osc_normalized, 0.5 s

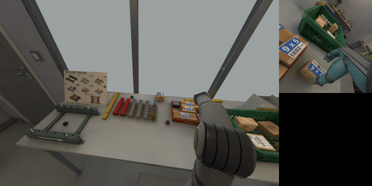R 407 -207 949, 0 0 -100, -26 -97 0, 57, tips 13 3 105, 17 73 105, 3 74 105. Base. Camera 26 169 1443, 80 10 -60, 12 -99 0

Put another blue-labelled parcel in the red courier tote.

[0.000, -0.003, -0.132, 0.000, 0.000, 0.000, -0.21, 0.000, 0.027, 0.000, 0.000, -0.016, 0.000, 0.000, -0.016, -0.001, 0.000, 0.000, 0.000]
